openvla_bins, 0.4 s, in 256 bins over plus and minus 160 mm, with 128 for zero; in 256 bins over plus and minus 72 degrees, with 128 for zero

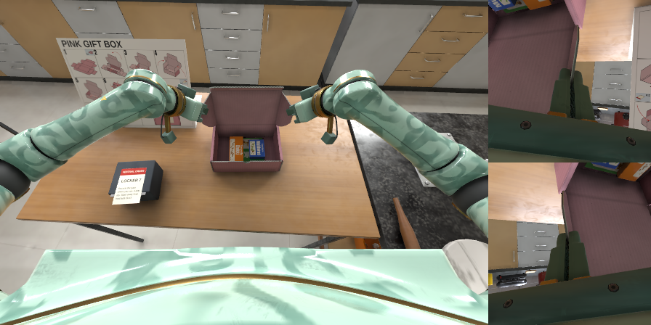R 142 -153 567, -36 -11 93, -85 46 -27, 2. L -123 -156 568, 34 -12 93, -86 -44 26, 2. Base. Head 0 60. Camera 1403, 0 -50 -87

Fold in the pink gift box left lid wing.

108 134 125 129 154 172 0 147 133 125 130 102 84 1 128 128 128 128 128
